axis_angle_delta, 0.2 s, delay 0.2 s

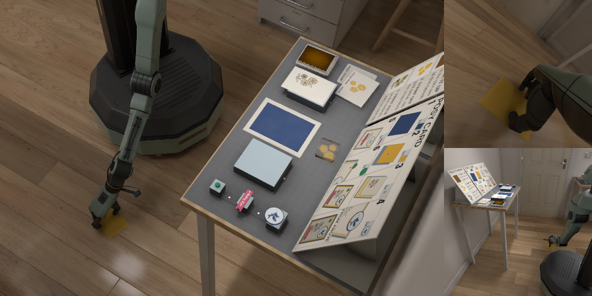R 370 -473 13, -1 -4 -100, 19 -98 4, 39, tips 18 17 140, 20 97 142, 8 52 90, -13 48 80. Base. Camera 1452 -676 2079, -45 32 -84, 57 82 1

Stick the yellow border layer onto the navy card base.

position: -0.3 0.2 0.5; rotation: -1.00 -0.07 -0.01 0.7; gripper: 3.8; thumb: 0.3 0.1 0.1; index: 0.0 0.0 -0.1; middle: 0.0 0.0 0.1; ring: 0.0 0.0 0.0
base: 0.0 0.0 0.0
